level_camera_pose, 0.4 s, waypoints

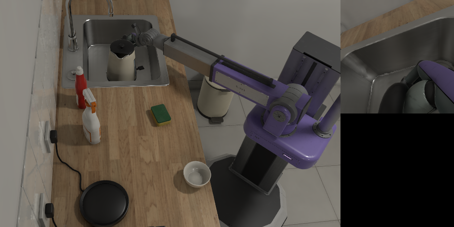R -116 1353 1523, -83 55 -10, 12 35 93, 0, tips 13 42 120, 19 49 119, 3 51 122, -13 70 119, -31 75 108. Camera 2245, 9 78 62, 99 -11 0
R471838631417555490512535593000t500500500i500500500m500500500r500500500l500500500

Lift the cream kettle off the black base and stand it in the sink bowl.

R471845631419556487513540591000t512530482i501486493m502490494r500494499l501490500
